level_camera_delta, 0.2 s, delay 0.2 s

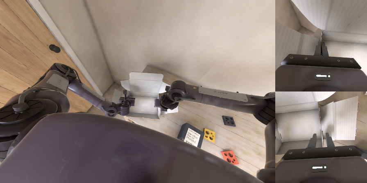R 163 611 245, 3 96 28, 99 0 -10, 30. L -69 674 345, 6 68 73, 100 0 -8, 2. Base. Camera 1500, 0 86 51, 100 0 0

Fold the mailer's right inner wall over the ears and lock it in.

R498496459469499503500 L500503500500501500498 B500500500
